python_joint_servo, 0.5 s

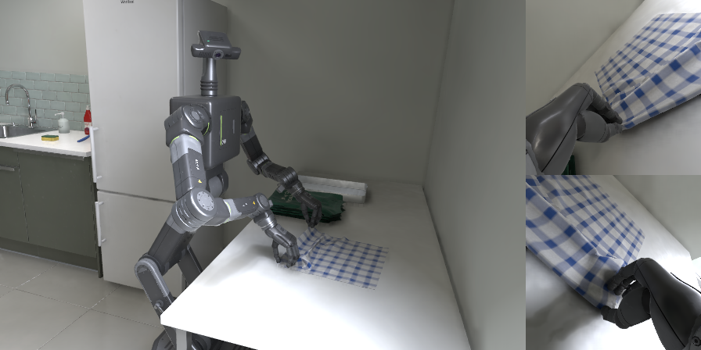R joints 38 45 -85 118 4 -72 84, 350 -136 816, 1 1 -100, 100 3 1, 27, tips 15 26 125, 21 68 126, 4 67 125, -13 67 122, -27 71 110. L joints 7 39 -42 119 3 -59 44, 388 150 847, 15 -3 -99, -96 22 -16, 0, tips 14 -40 125, 20 -50 125, 4 -48 126, -13 -47 122, -28 -49 110. Torso joints 392. Base. Camera 629 -1311 1450, -29 92 -26, 95 31 4
right.servo_j([0.661, 0.781, -1.491, 2.062, 0.068, -1.259, 1.475])
right.gripper.move(0.027)
right.move_thumb(0.015, 0.026, 0.125)
right.move_index(0.021, 0.068, 0.126)
right.move_middle(0.004, 0.067, 0.125)
right.move_ring(-0.013, 0.067, 0.122)
right.move_little(-0.027, 0.071, 0.110)
left.servo_j([0.129, 0.682, -0.741, 2.076, 0.052, -1.032, 0.774])
left.gripper.move(0.000)
left.move_thumb(0.014, -0.040, 0.125)
left.move_index(0.020, -0.050, 0.125)
left.move_middle(0.004, -0.048, 0.126)
left.move_ring(-0.013, -0.047, 0.122)
left.move_little(-0.028, -0.049, 0.110)
torso.move(0.392)
base.move(0.000, 0.000, 0.000)

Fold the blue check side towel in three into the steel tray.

right.servo_j([0.661, 0.779, -1.494, 2.056, 0.076, -1.258, 1.472])
right.gripper.move(0.009)
right.move_thumb(0.015, 0.035, 0.124)
right.move_index(0.021, 0.057, 0.125)
right.move_middle(0.004, 0.058, 0.125)
right.move_ring(-0.013, 0.057, 0.122)
right.move_little(-0.027, 0.060, 0.110)
left.move_thumb(0.017, -0.061, 0.117)
left.move_index(0.020, -0.040, 0.121)
left.move_middle(0.005, -0.041, 0.123)
left.move_ring(-0.013, -0.048, 0.121)
